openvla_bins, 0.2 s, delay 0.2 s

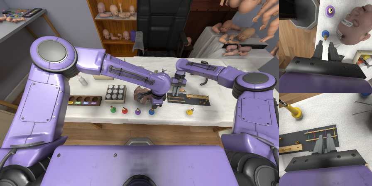R 269 6 703, -5 88 47, -99 -8 6, 14. L 87 70 559, 0 53 85, 0 -85 53, 22. Base. Head 0 58. Camera 651, 0 -53 -85

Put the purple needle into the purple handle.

128 130 134 128 128 129 38 128 128 128 128 128 128 59 128 128 128 128 128
